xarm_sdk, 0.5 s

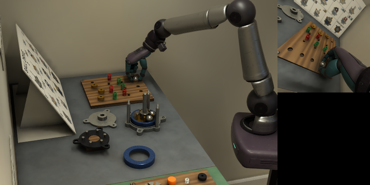R 549 -176 16, 0 0 -100, 97 26 0, 11, tips 16 28 124, 16 65 124, 6 43 73, -10 40 65, -21 39 59. Base. Camera 454 1466 844, 4 -88 -48, -100 -6 3
arm.set_servo_cartesian([549.3, -176.3, 16.0, -179.8, 0.1, 104.9])
arm.set_gripper_position(100)
arm.move_thumb(15.5, 27.7, 123.8)
arm.move_index(15.8, 64.7, 124.4)
arm.move_middle(6.0, 43.3, 73.0)
arm.move_ring(-9.8, 40.0, 64.8)
arm.move_little(-21.1, 39.3, 58.5)
base.move(0.0, 0.0, 0.0)

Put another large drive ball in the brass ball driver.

arm.set_servo_cartesian([548.8, -164.0, 47.0, -179.4, 0.7, 105.8])
arm.set_gripper_position(0)
arm.move_thumb(15.5, 34.7, 122.8)
arm.move_index(16.3, 57.5, 123.6)
arm.move_middle(6.0, 43.3, 67.1)
arm.move_ring(-9.7, 39.8, 59.2)
arm.move_little(-19.9, 38.9, 54.3)
base.move(0.1, 0.1, 0.0)
